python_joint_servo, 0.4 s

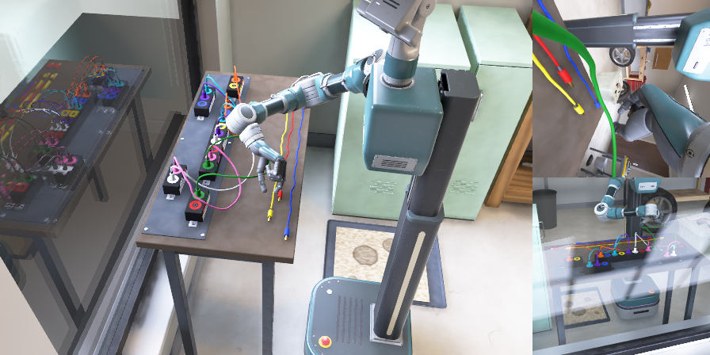R joints 43 33 -57 105 111 -88 -135, 348 51 111, -3 75 -66, -100 -1 3, 8, tips 15 30 124, 15 64 125, 6 43 74, -10 40 66, -21 39 60. Torso joints 743. Base. Camera 196 1061 1120, 12 -72 -69, -99 -16 0
arm.servo_j([0.752, 0.576, -0.987, 1.836, 1.946, -1.528, -2.365])
arm.gripper.move(0.008)
arm.move_thumb(0.015, 0.030, 0.124)
arm.move_index(0.015, 0.064, 0.125)
arm.move_middle(0.006, 0.043, 0.074)
arm.move_ring(-0.010, 0.040, 0.066)
arm.move_little(-0.021, 0.039, 0.060)
torso.move(0.743)
base.move(0.000, 0.000, 0.000)

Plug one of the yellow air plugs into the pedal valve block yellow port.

arm.servo_j([0.731, 0.575, -0.998, 1.817, 1.922, -1.523, -2.400])
arm.move_ring(-0.010, 0.040, 0.065)
